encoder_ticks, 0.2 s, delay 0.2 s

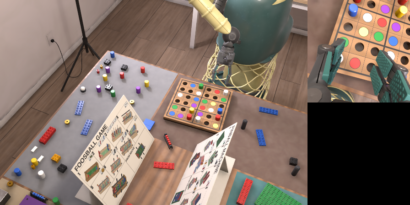R joints 136 18 60 137 -100 -54 104, 523 74 126, 48 14 -87, 27 -96 -1, 56. Torso joints 443. Base. Camera 1732 515 1373, -53 -38 -76, -58 81 -1
3597,2256,2734,3604,906,1429,3237,56,443,0,0,2048

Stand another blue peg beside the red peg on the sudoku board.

3626,2415,2669,3634,971,1438,3047,56,443,0,0,2048
